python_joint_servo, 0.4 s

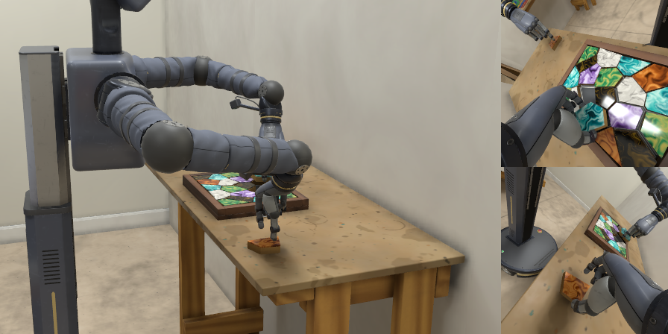R joints 73 85 -87 111 121 -68 -81, 371 -333 50, 0 0 -100, -11 99 0, 39, tips 15 9 124, 15 84 126, 7 44 74, -10 40 66, -21 39 59. L joints 87 32 -94 97 102 -68 -45, 479 65 66, 8 24 -97, 28 93 25, 32, tips 15 -14 124, 15 -78 125, 6 -45 64, -10 -42 58, -22 -41 52. Torso joints 694. Base. Camera -54 -1759 623, 25 93 -28, 97 -26 1
right.servo_j([1.280, 1.485, -1.515, 1.936, 2.116, -1.190, -1.417])
right.gripper.move(0.039)
right.move_thumb(0.015, 0.009, 0.124)
right.move_index(0.015, 0.084, 0.126)
right.move_middle(0.007, 0.044, 0.074)
right.move_ring(-0.010, 0.040, 0.066)
right.move_little(-0.021, 0.039, 0.059)
left.servo_j([1.522, 0.563, -1.638, 1.699, 1.787, -1.189, -0.788])
left.gripper.move(0.032)
left.move_thumb(0.015, -0.014, 0.124)
left.move_index(0.015, -0.078, 0.125)
left.move_middle(0.006, -0.045, 0.064)
left.move_ring(-0.010, -0.042, 0.058)
left.move_little(-0.022, -0.041, 0.052)
torso.move(0.694)
base.move(0.000, 0.000, 0.000)

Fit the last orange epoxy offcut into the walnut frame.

right.servo_j([1.269, 1.485, -1.520, 1.924, 2.118, -1.194, -1.452])
right.gripper.move(0.040)
right.move_middle(0.007, 0.044, 0.073)
right.move_ring(-0.010, 0.040, 0.065)
right.move_little(-0.021, 0.039, 0.060)
left.gripper.move(0.017)
left.move_thumb(0.016, -0.022, 0.123)
left.move_index(0.016, -0.071, 0.125)
left.move_little(-0.021, -0.040, 0.053)
